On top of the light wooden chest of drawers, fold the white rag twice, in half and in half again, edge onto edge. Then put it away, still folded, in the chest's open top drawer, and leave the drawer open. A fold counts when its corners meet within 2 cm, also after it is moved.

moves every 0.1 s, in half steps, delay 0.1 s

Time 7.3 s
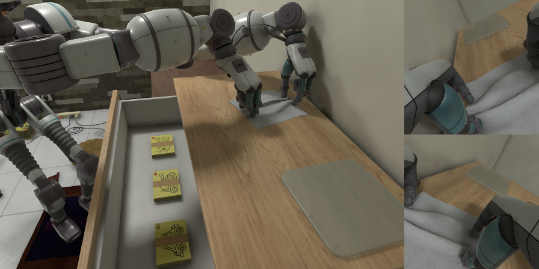C538 R533603411515598509543502410018t522532653i523586654m508554593e411554377 L572604430491600496457500590017t522469653i523417655m508446593e475590501

Rt499505500i500496501 Lt500495500i500504500
Rt499505500i500495500 Lt500495500
Rt500505500i501493500 Lt499494499i500504500
Rt500505500i501493500 Lt499494499i500504500
Rt500505500i501493500 Li500504500
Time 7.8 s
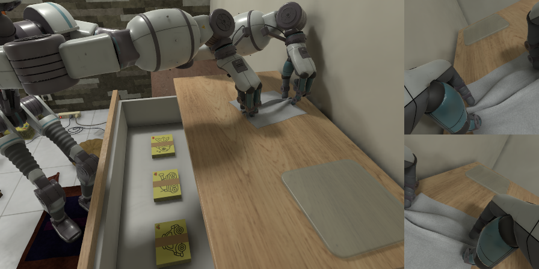C538 R533602411516598509543501410009t521538654i523581655m508554593e411554377 L572604430491600496457500590010t522464653i523422655m508446593e475590501

Rt500505500i501493500 Lt500496500i501504500
Rt500505500i501493500 Li500504500
Rt500506500i501493500 Lt500497500i500504500
Rt499506499i500492499 Lt500496500i500505500
Rt499506500i501492499 Lt500496500i501505500
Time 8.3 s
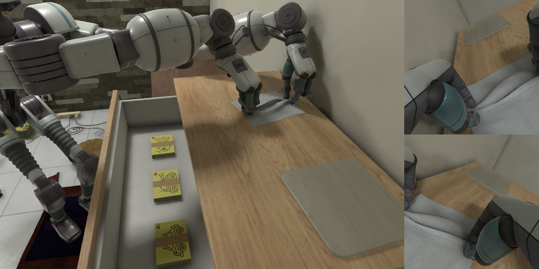C538 R533602411516598509543502410000t522545654i524571656m508554593e411554377 L572604430491600496457500590001t521458653i524428655m508445593e475590502

Rt500503499i501495499 Lt500496500i501505500
Rt501518494i503480493m500500498 Lt500496500i501505500
Rt503532487i506466486m500499496 Lt500496500i501505499
Rt505539482i508461480 Lt500496500i501506499
Rm500500496 Lt500495500
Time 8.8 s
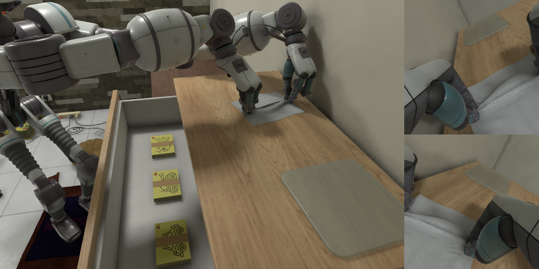C538 R533603411515598509543502410000t522547654i525566655m508554591e411554377 L572604430491600496457500590000t522454653i525433656m508445593e475590502

Rm500500496 Lt500491497i501510497m500500499
Rm500500496 Lt502477491i504525490m500500496
Rm500500496 Lt504464483i507538481
Rm500500496 Lt505461482i508539480m500500496
Rm500500496 Lm500500496
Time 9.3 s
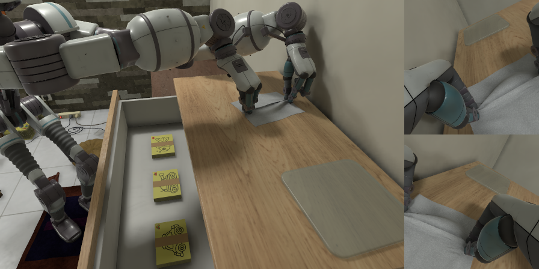C538 R533603411515598509543502410000t522548654i525565655m508554584e411554377 L572604430491600496457500590000t522453654i525434655m508445590e475590501

Lm500500496
Rm500501498 Li508539479m500500496
Rm500501498 Lm500500496
Rm500502498 Lm501500496
Lm501500496
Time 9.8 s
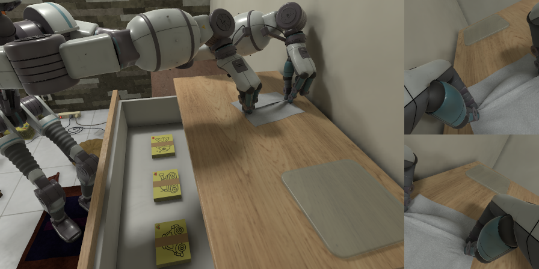C538 R533603411515598509543502410000t522548654i525565655m509555579e411554377 L572604430491600496457500590000t522453654i525435655m508445583e475590501

hold
Lm500499498
Rt503533485i506468484m500500502 Lt504467485i507533484m500499500
Rt501510495i502491495m500499506 Lt502489494i502509495m499501506
Rt500487499i498516500m500498510 Lt500513499i498482500m499499509
Rt499479500i496526501m500500507 Lt500520500i498480500m500501511
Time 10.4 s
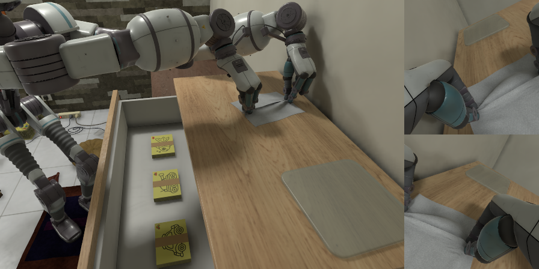C538 R533603411515598509543502410000t522548653i525567655m508555583e411554377 L572604430491600496457500590000t522453653i525434655m509446583e475590501

Rt499476501i496525500m500500508 Lt499523501i496474500m500500507
Rt499481500i497522499m500499504 Lt499519500i497479499m500501504
Rt500495500i498514498m500500504 Lt500512500i498485499
Rt500502500 L503508499t500508500i499492499m500500501
Rt501508500i500503500 Lt500496500i500499500
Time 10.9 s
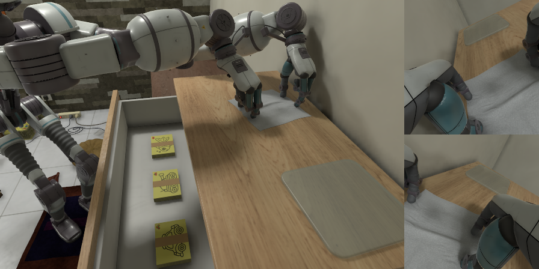C538 R533603411515598509543502410031t521523653i521595653m509554592e411554377 L572604430491600496457500590031t521477652i521404654m509446592e475590501

Rt502520497i502485499m500500497 Lt501478497i502518498m500500497
Rt503531492i504470495m500499496 Lt503464492i505532494m500501496
Rt503534488i505465491m500500496 Lt503464489i505533492m500500496
Rt502521493i504478494m500500496 Lt502478493m500500496
Rt500508499i501493499m500500496 Lt501491498i501508499m500500496
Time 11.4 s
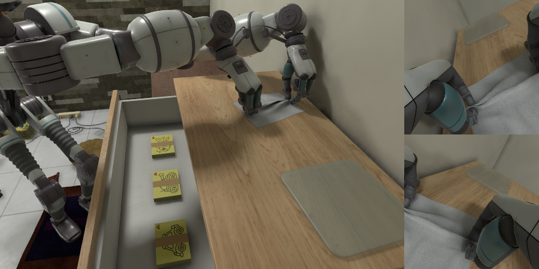C538 R533604411515598509543502410000t524551647i525571649m509554589e411555377 L572605430491599496457500590000t523449647i525428650m509446589e475590501

Rt499502501i500498501m500500496 Lt500496500i500502501m500500496
Rt499497503i499502502m500500496 Lt500498501i500502501m500500496
Rt498492504i498507503m500500496 Lt499500501i499499501m500500496
Ri499507502m500500496 Lt499502502i499497502m500500496
Rt499496502i499505502m500501498 Lt499503502i499496502
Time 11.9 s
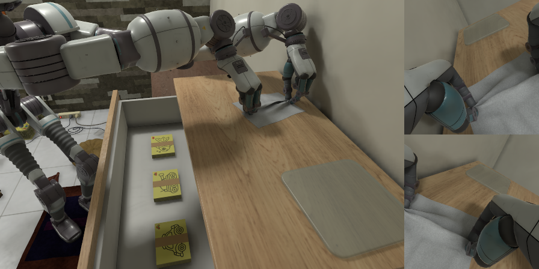C538 R533603411515598509543502410000t522548651i524575653m509554582e411554378 L572604430491599496457500590000t523449650i524427652m509446582e475590502

Rm500500501 Lt499504502i499496502m500499498
Rm500500503 Li499496501m500499501
Rm500500504 Lm500500503
Rm500500504 Lm500500505
Rt500498501m500500503 Lt500502501i500497501m500500505
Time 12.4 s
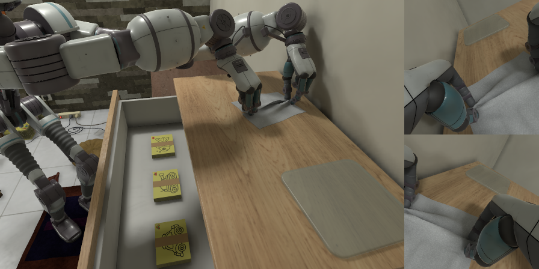C538 R533603411515598509543502410000t522546652i524576654m509555584e411554377 L572604430491599495457500590000t522452652i524425653m509445582e475590502

Ri500502501m500500503 Lm500500505
Rm500500503 Lm500500504
Rm500500503 Li499497501m500500503
Rt499499500 Lt500503501m500500502
Rm500500502 Lm500500502
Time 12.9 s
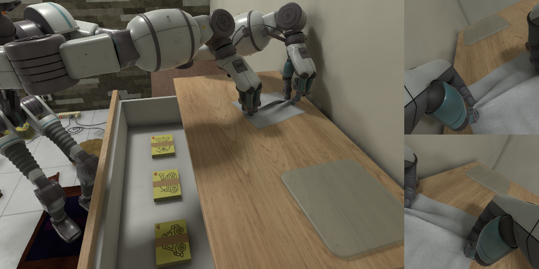C538 R533603411515598509543502410000t522546653i524577654m509554589e411554377 L572604430491600495457500590000t522454653i524423654m509446589e475590502

Rt499498500
Rt500492501i499507501m500500502 Lt499509501i499493501m500500502
R503506499t499483501i498513501m500500502 L503506499t499518501i498487501m500500502
R503504499t500479500i498516500m500500502 Lt500522500i498485500m500500502
Rt500482500i498514500 L503506499t500519500i498488500m500500502
R503504499t500488500i498510500 L502504501t500514500i499492500
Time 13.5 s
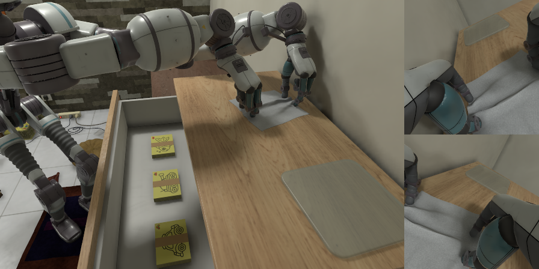C538 R533603411515598509543502410023t521528653i523589654m509554592e411554378 L572604430491599496457500590022t521471653i522410655m509446592e475590501

R500502500t500496500i499507500 Lt500510500i499494500
R500502500t500501500i499505500 L500502500
hold
Ri499504500 Lt500498500i500501500
R500500500t500506500i500495500m500500499 Lt500487499i501511499m500500498
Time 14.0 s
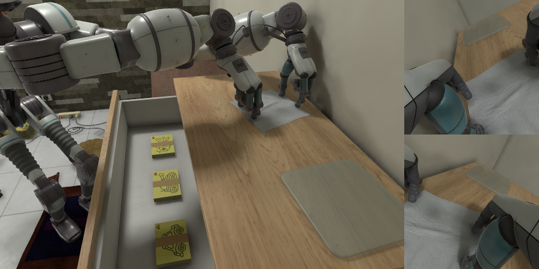C538 R533602411515598509543502410032t522523653i521597654m509554592e411554378 L572604430491599496457500590037t522482653i521404655m509446593e475590502

Rt501512498i502488499m500500496 Lt501476497i503521497m500501496
Rt501518496i503481497 L501500498t502470494i504527494
Rt500495500i500502500m500500502 Lt502480496i503518496m500500496
Rt499489502m500500503 Lt500494500i500504500m500500496
R500500500 Lt499503502i499496502m500500496
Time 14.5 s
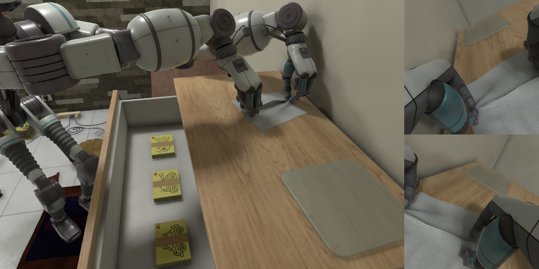C538 R533602411515598509543502410024t522528653i522590654m509554592e411554378 L572604430491599496457500590000t523452649i525431650m509446587e475590501

Rm500500501 Lt499502502i499498502m500500496
Rt500498500 Lt499502501i499499501m500500496
Lt500503501i500498501m500500496
Lt499504502i499497502m500499497
Li499496502m500499499
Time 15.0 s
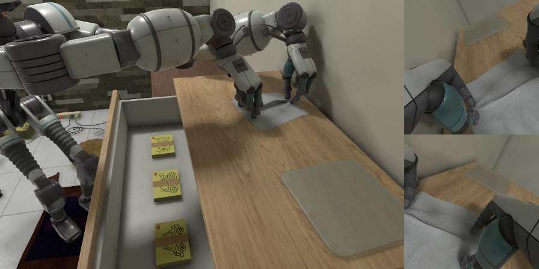C538 R533602411515598509543502410030t521523653i522593654m509554593e411554378 L572604430491599496457500590002t522458652i524425654m509445581e475590501

L502498501t500503501m500499502
Lt500500501i500500501m500500504
L500498500m500500505
Li500501500m500500505
Lt500499500i500502500
Lt500499500m499500503
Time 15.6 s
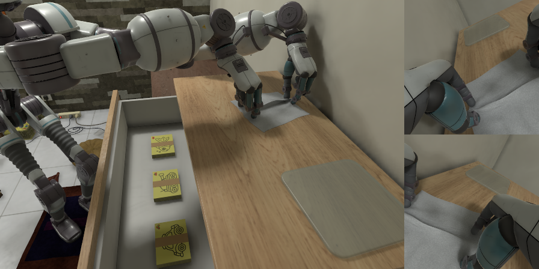C538 R533602411515598509543502410030t521523653i522593654m509554593e411554378 L572603430491599496457500590003t522458653i524425655m509445587e475589501

Li500501500
Lt500502500i500498500m500500502
Lt500511500i499490500m500500502
Ri499500501 Lt500518500i498483500m500500503
Lt500517500i498484500
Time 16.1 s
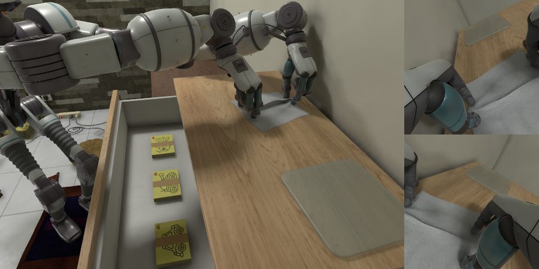C538 R533602411515598509543502410030t521523653i522593655m509554593e411554378 L572603430491599496457500590016t522467653i523416655m509445591e475589501

Lm500500502
hold
hold
hold
Ri500501499
hold
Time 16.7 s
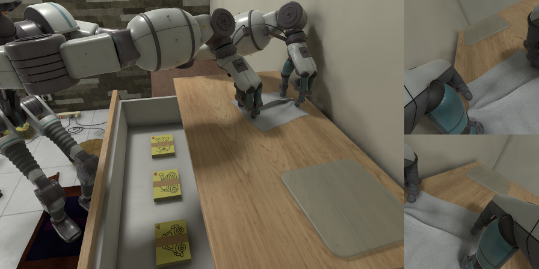C538 R533602411515598509543502410030t521523653i522593655m509554593e411554378 L572603430491599496457500590032t521478653i522407655m509445593e475589501

hold
hold
L497490505503500502500
R500502500 L494478510505500503500
R500504500 L493472516507500504500
L488476528511500504500
